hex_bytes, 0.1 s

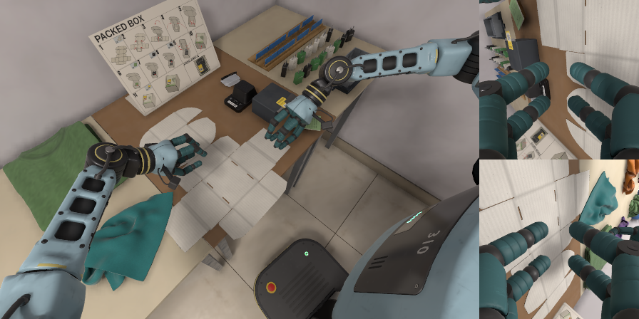R 89 493 350, -62 61 -48, -49 -79 -37, 18, tips 19 -17 131, 19 17 131, -19 17 131, -19 -17 131. L -129 493 307, 62 62 48, -48 79 -38, 18, tips 19 17 131, 19 -17 131, -19 -17 131, -19 17 131. Base. Camera 654, -2 86 51, 100 2 0

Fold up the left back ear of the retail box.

800800800800800800D6A800800800800800800800800800800800800800800800800800800D8180080080080080080080080080080080080088C802884
